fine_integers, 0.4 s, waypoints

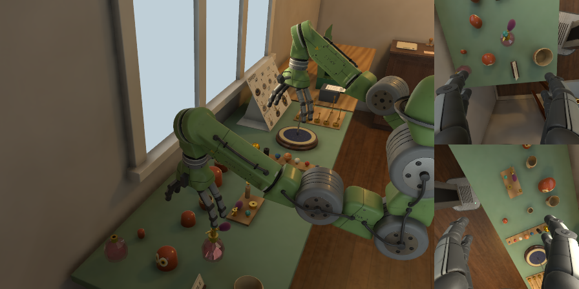R 580 -128 1213, 3 8 -100, 100 -7 2, 126, tips 18 -74 147, 18 74 147, -18 74 147, -18 -74 147. L 511 377 1130, 11 -8 -99, -98 -18 -9, 126, tips 18 74 147, 18 -74 147, -18 -74 147, -18 74 147. Base. Camera -59 898 1766, 59 -62 -51, -72 -70 2
57996,-12764,121285,-22663,-21149,-1151,12610,1842,-7383,14668,1842,7364,14674,-1842,7364,14674,-1842,-7364,14674,51143,37708,112994,-23933,20126,-2104,12610,1842,7401,14657,1842,-7408,14653,-1842,-7408,14653,-1842,7409,14653,0,0,0

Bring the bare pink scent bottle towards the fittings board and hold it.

58044,-12855,121420,-22662,-21152,-1186,12610,1842,-7381,14669,1842,7362,14674,-1842,7362,14674,-1842,-7362,14674,51228,37636,113065,-23915,20115,-2107,12610,1842,7401,14657,1842,-7409,14653,-1842,-7409,14653,-1842,7409,14653,7838,4902,-1447
